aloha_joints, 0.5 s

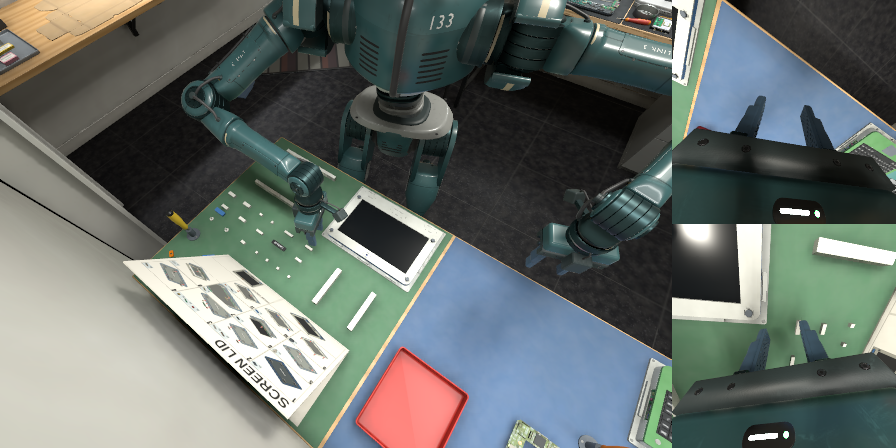R joints 61 39 -91 112 -125 76 -16, 395 -119 49, 14 5 -99, 99 3 14, 42. L joints 103 84 -114 115 -93 79 -147, 366 400 172, 0 0 -100, -4 100 0, 50. Torso joints 459. Base. Camera 719 87 802, -43 -19 -88, -33 94 -4
[1.797, 1.461, -1.985, 2.004, -1.631, 1.387, -2.558, 0.46, 1.069, 0.688, -1.581, 1.951, -2.180, 1.329, -0.280, 0.39, 0.459, 0.000, 0.000, 0.000]

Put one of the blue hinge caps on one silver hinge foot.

[1.797, 1.461, -1.985, 2.004, -1.631, 1.387, -2.558, 0.46, 0.996, 1.012, -1.447, 1.888, -2.095, 1.147, -0.146, 0.39, 0.459, 0.000, 0.000, 0.000]
